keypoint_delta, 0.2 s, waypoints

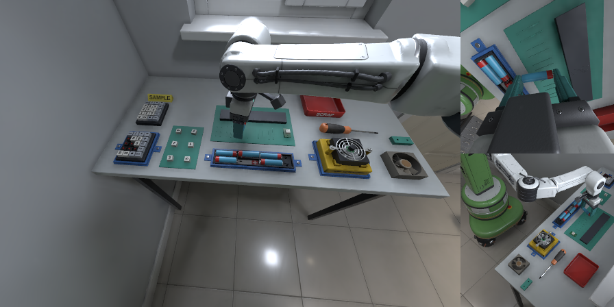R 36 373 331, 0 100 1, 30 -1 95, 64. Base. Camera 427, 0 85 52, 100 0 0

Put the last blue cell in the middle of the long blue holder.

R506495468473500520526501477 B500500500
